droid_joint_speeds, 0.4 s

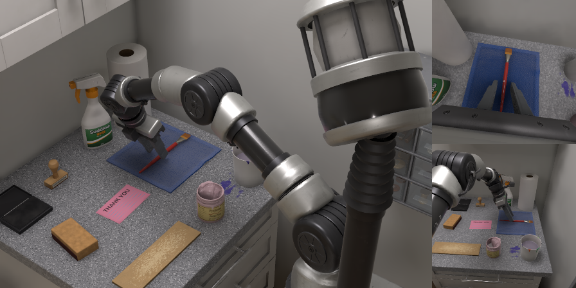R joints 11 61 2 60 -32 59 -84, 661 -233 946, 0 -42 -91, -100 0 0, 37. Torso joints 263. Camera -378 891 2149, 47 -63 -61, -81 -59 -1

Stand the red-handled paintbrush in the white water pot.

[0.00, 0.02, 0.00, 0.00, 0.00, -0.02, 0.01, 0.81, 0.000]
